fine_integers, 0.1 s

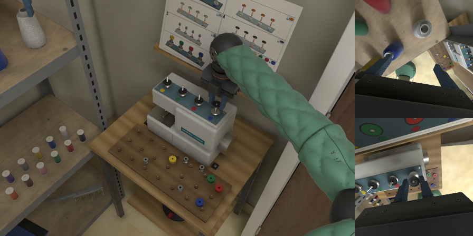R 831 -558 970, 0 0 -100, -66 -75 0, 29. L 902 -9 1260, 0 0 -100, 0 -100 0, 110. Camera 178 -373 1715, 63 -6 -78, -7 -100 2
83080,-55780,97031,-29358,11158,-40,2894,90158,-944,125993,-31397,-5,9,11000

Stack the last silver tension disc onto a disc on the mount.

83102,-55812,96238,-29366,11162,-56,2234,90121,-920,126032,-31409,-6,-11,11000
